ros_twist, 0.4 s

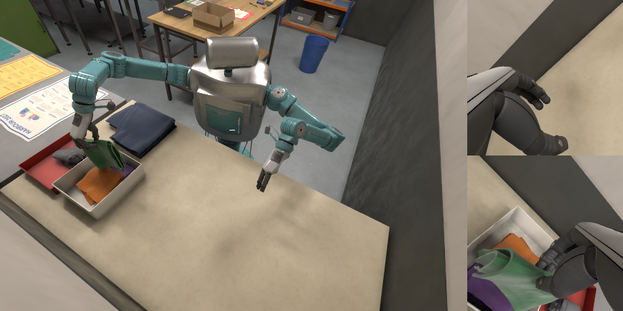R 619 -369 1026, -17 0 -98, 96 -23 -17, 6, tips 8 38 123, 20 56 124, 5 62 125. L 550 279 992, 20 -4 -98, -96 20 -21, 55, tips 15 -12 124, 21 -82 125, 5 -82 125. Base. Camera 1004 244 1684, -60 -12 -79, -29 96 7

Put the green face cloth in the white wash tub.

right_twist: {linear: {x: -0.013, y: -0.008, z: -0.112}, angular: {x: -0.09, y: 0.06, z: 0.01}}
right_gripper: {position: 0.000}
right_thumb: {thumb_x: 0.000, thumb_y: 0.000, thumb_z: 0.000}
right_index: {index_x: 0.000, index_y: 0.000, index_z: 0.000}
right_middle: {middle_x: 0.000, middle_y: 0.000, middle_z: 0.000}
left_twist: {linear: {x: 0.000, y: 0.000, z: 0.000}, angular: {x: 0.00, y: 0.00, z: 0.00}}
left_gripper: {position: 0.056}
left_thumb: {thumb_x: 0.000, thumb_y: 0.000, thumb_z: 0.000}
left_index: {index_x: 0.000, index_y: 0.000, index_z: 0.000}
left_middle: {middle_x: 0.000, middle_y: 0.000, middle_z: 0.000}
cmd_vel: {linear: {x: 0.000, y: 0.000}, angular: {z: 0.000}}
